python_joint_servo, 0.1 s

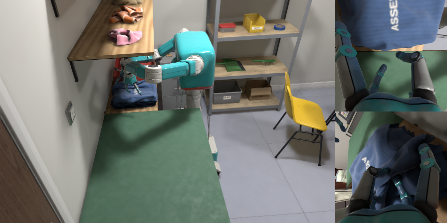R joints 48 20 -30 68 91 -70 117, 539 -22 94, -1 85 -53, -1 -53 -85, 3, tips 0 -10 121, 75 0 122, 0 7 118, -81 0 120. L joints 91 62 -86 104 -74 71 -76, 457 198 180, 0 -18 -98, -70 -70 13, 33, tips 0 23 123, 96 0 108, 0 -23 123, -93 0 111. Torso joints 477. Base. Camera 230 1699 1112, -1 -80 -61, -100 4 -4
right.servo_j([0.843, 0.357, -0.523, 1.188, 1.589, -1.218, 2.046])
right.gripper.move(0.003)
right.move_thumb(0.000, -0.010, 0.121)
right.move_index(0.075, 0.000, 0.122)
right.move_middle(0.000, 0.007, 0.118)
right.move_ring(-0.081, 0.000, 0.120)
left.servo_j([1.597, 1.084, -1.497, 1.821, -1.295, 1.237, -1.335])
left.gripper.move(0.033)
left.move_thumb(0.000, 0.023, 0.123)
left.move_index(0.096, 0.000, 0.108)
left.move_middle(0.000, -0.023, 0.123)
left.move_ring(-0.093, 0.000, 0.111)
torso.move(0.477)
base.move(0.000, 0.000, 0.000)

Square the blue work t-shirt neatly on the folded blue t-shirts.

right.servo_j([0.846, 0.381, -0.531, 1.202, 1.576, -1.238, 2.064])
right.gripper.move(0.000)
right.move_thumb(0.000, 0.011, 0.106)
right.move_index(0.076, 0.000, 0.122)
right.move_middle(0.000, -0.015, 0.101)
right.move_ring(-0.084, 0.000, 0.118)
left.gripper.move(0.032)
left.move_index(0.097, 0.000, 0.108)
left.move_ring(-0.096, 0.000, 0.108)
